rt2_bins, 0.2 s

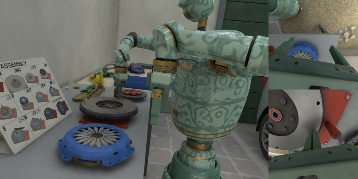R 401 -211 88, 0 0 -100, 15 -99 0, 3. L 378 363 189, 0 0 -100, 51 86 0, 110. Base. Camera 589 902 386, -23 -95 -23, -97 22 9

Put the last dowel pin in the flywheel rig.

0 129 128 129 128 128 128 255 128 128 128 128 128 128 0 128 128 128
